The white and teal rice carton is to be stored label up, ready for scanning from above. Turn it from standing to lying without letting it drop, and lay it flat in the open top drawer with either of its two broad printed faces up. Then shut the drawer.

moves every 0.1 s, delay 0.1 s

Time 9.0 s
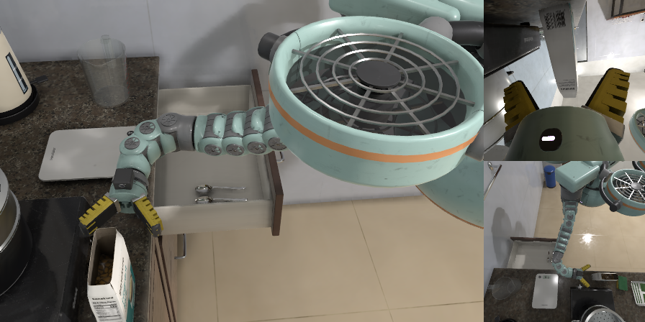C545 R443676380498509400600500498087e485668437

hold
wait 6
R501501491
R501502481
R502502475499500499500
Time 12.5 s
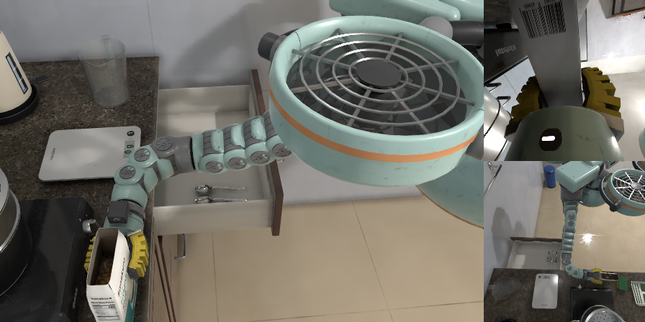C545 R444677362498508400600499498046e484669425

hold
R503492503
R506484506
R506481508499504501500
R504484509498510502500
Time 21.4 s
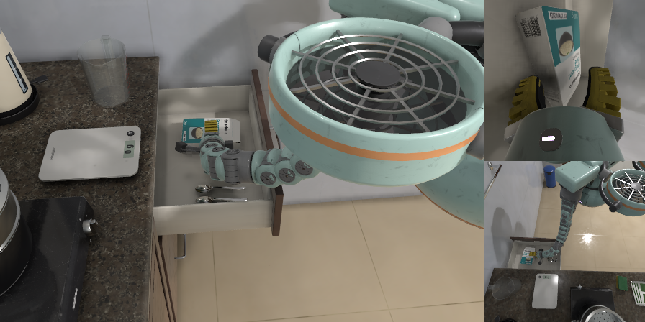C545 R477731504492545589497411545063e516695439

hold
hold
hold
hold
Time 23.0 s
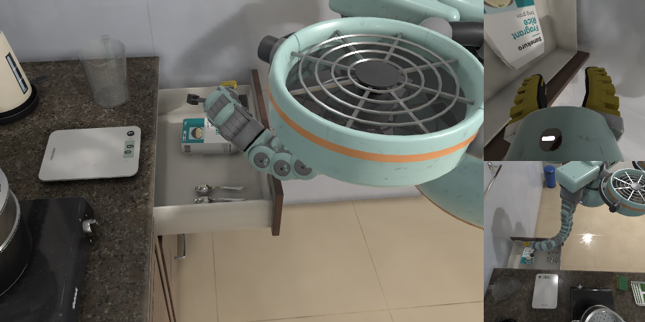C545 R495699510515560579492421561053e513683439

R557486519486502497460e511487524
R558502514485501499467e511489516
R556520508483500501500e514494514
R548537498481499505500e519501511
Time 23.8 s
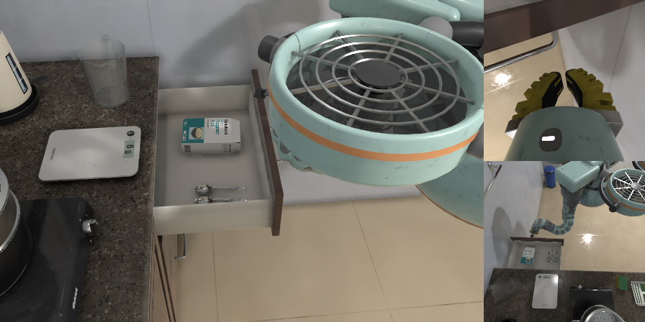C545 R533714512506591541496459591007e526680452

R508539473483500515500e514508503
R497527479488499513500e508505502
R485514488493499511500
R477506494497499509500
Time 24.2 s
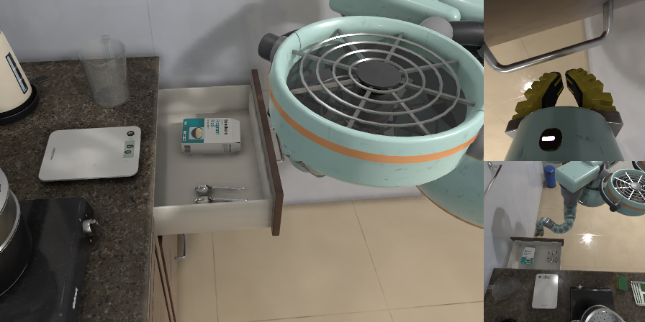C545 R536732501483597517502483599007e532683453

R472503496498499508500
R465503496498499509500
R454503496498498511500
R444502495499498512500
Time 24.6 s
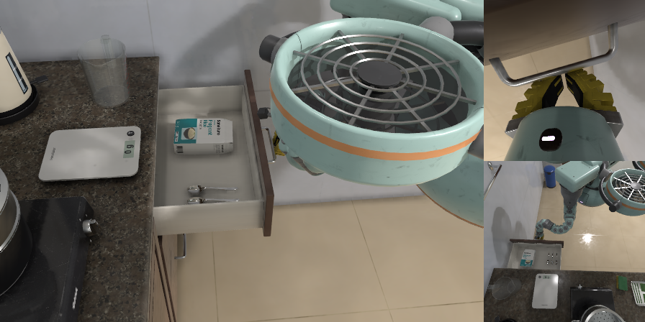C545 R523734499470595514502486599006e529682452

R438501495500498512500
R434501494501498513500
R433501494503498513500
R434500494504499513500
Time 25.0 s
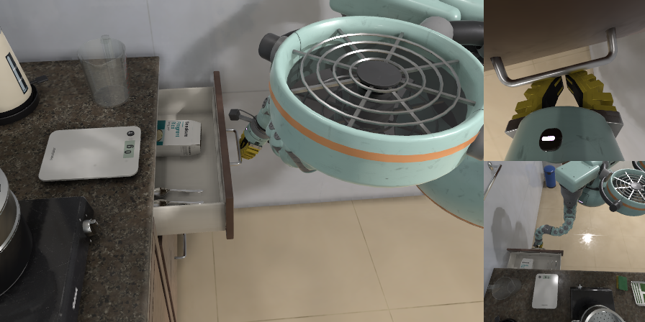C545 R498735498454588513501486599006e522681451

R437499494505500512500
R443499494507501512500
R449499495508501512500
R457498495508501510500
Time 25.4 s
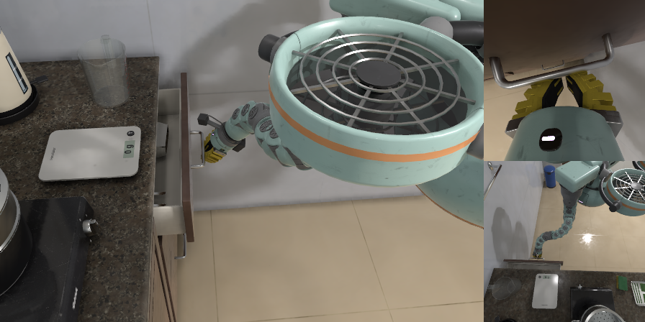C545 R473736496440577520504478598007e517681449

R465498496507501509500
R474497497505501507500
R483497498503501505500
R490497499
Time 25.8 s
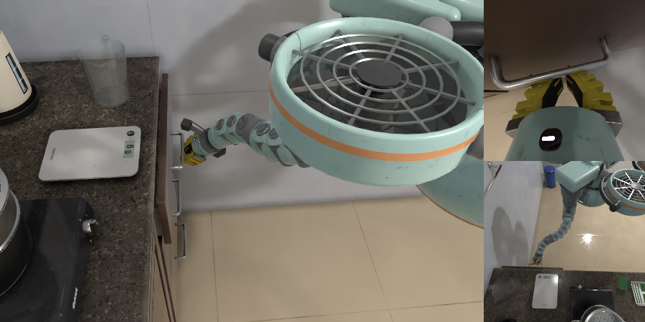C545 R460737495433569527508471595007e515683449

R495497500501500502500
hold
hold
hold
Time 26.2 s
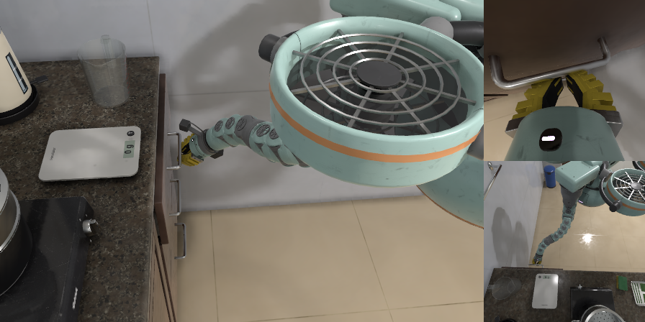C545 R459737494431567527509471595007e515684449

hold
R495498500
R493498500
R492497500
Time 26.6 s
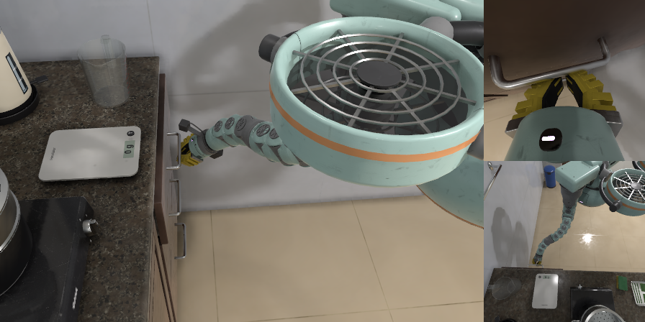C545 R459737494431567527509471595007e515684449

R492497499
R492497500
R491497500
R492497500
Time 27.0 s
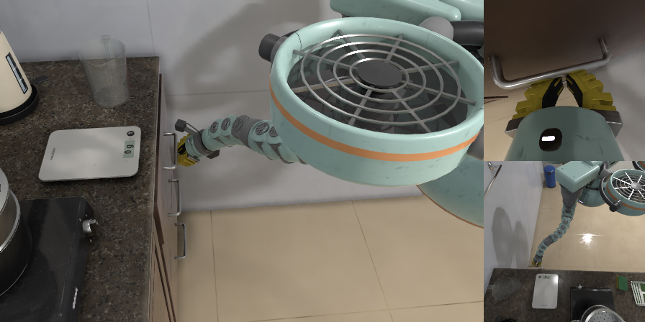C545 R456737494431567527509471595007e515684450

R492497500
R492498500
R491497499
R489497499
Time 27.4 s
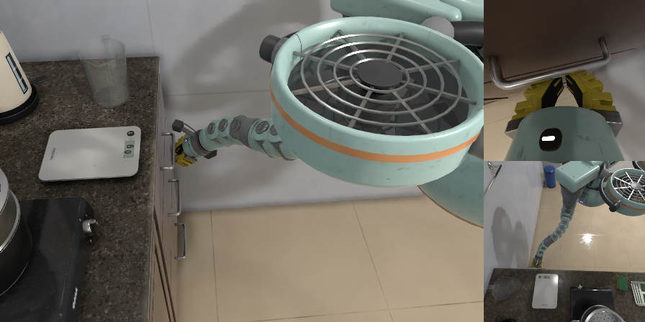C545 R454737494431567528509470595006e514683452

R496497500
hold
hold
hold
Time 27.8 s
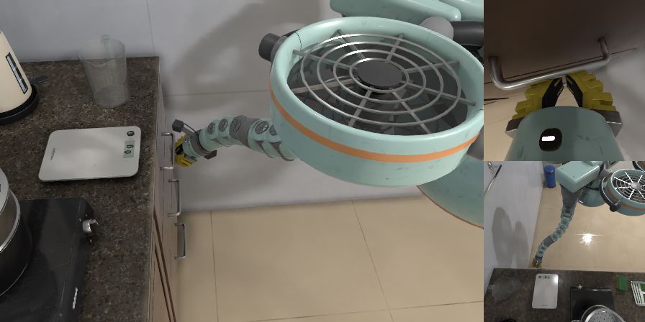C545 R454737494431567528509471595007e515684452

hold
hold
R506498501501500500540
R516498502501500500540
R528499502500500500540
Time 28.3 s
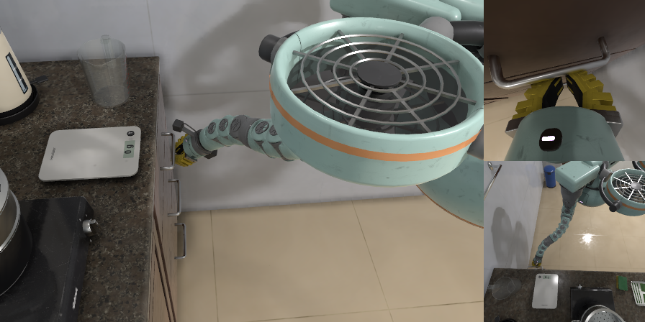C545 R455736494431567528509470595007e515684451

R536500502500500499540
R537498503500500499540
R532496503500499499540
R525496503500499500540
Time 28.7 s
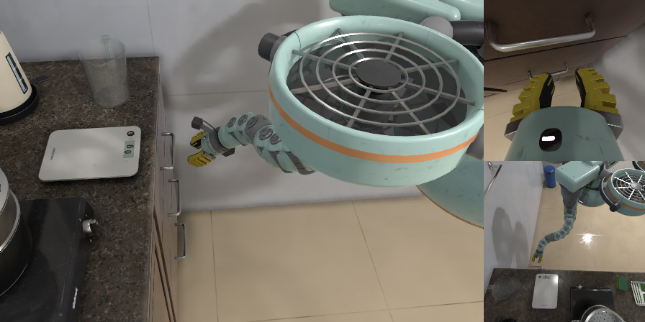C545 R469735495431567528510470595039e517684444

R519497502500500500539
R514498501500500499500
R509499500
hold
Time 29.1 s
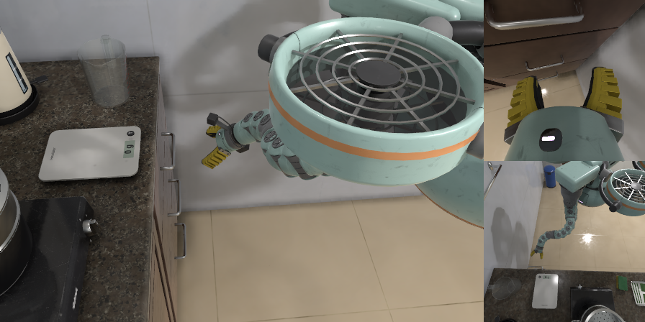C545 R477732496431566528510470595073e520684443

R502500500
hold
hold
hold
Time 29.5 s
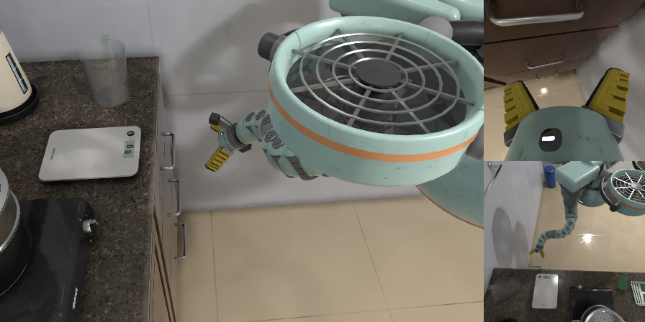C545 R478732496431567528509470595087e520684443

hold
hold
hold
hold
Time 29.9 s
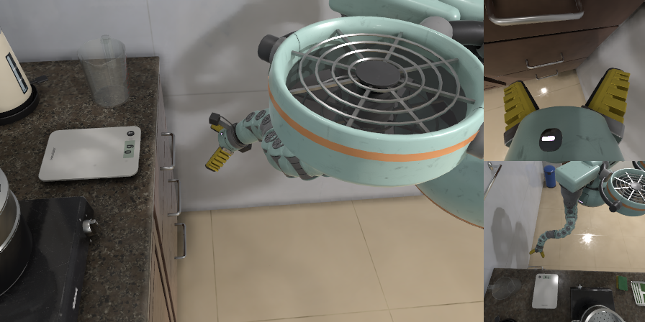C545 R478732496431567528509470595087e520684443

hold
hold
hold
hold
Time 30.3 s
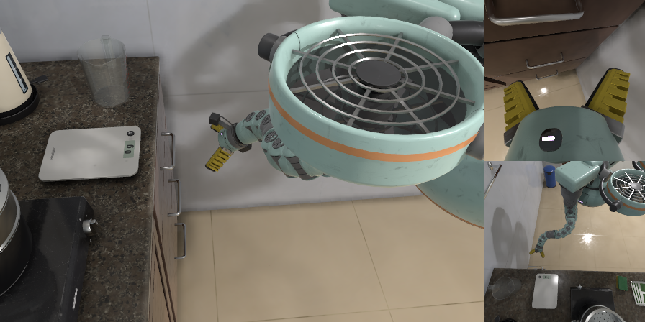C545 R478732496431567528509470595087e520684443

done
